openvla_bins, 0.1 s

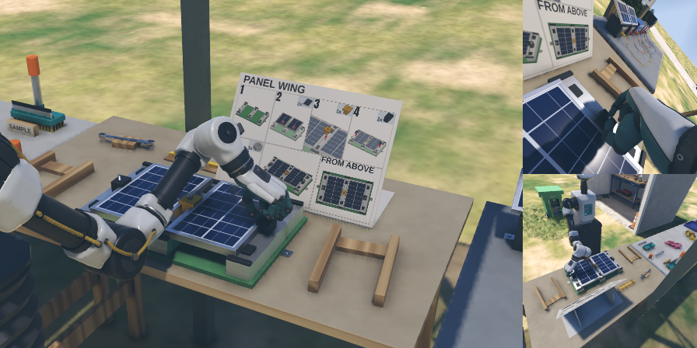R 14 101 1393, -2 88 47, 98 10 -15, 2, tips 18 35 105, 18 59 109, 7 44 64, -10 41 57, -22 41 52. Base. Camera 811, 2 -88 -47

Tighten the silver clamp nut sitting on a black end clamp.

128 128 128 128 120 124 17 128 128 128 128 128 128 128 128 128 128 128 128 128 128 128 128 128 128
